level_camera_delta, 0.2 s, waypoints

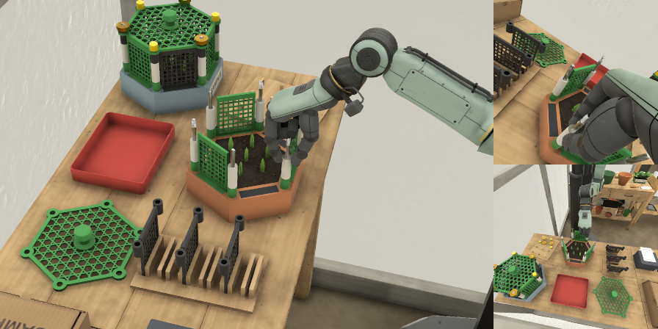R 99 901 1037, -4 99 -10, -97 -1 26, 3, tips 20 39 148, 22 70 150, 8 54 76, -13 51 67. Camera 1038, 2 67 75, 100 -3 0

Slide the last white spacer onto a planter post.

R500500500500500500497t500503499i500497499m500500500r500500500
